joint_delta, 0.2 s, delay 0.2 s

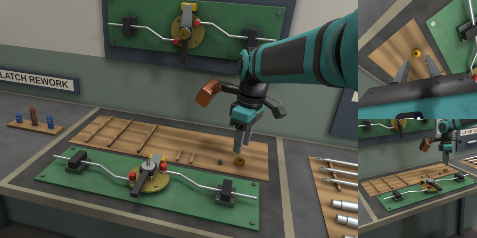R joints -17 -7 117 1 70 -51, 542 156 69, 0 2 -100, -93 37 1, 44. Camera -164 187 480, 87 18 -45, 23 -97 5

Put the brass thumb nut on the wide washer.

R500505507490490493500
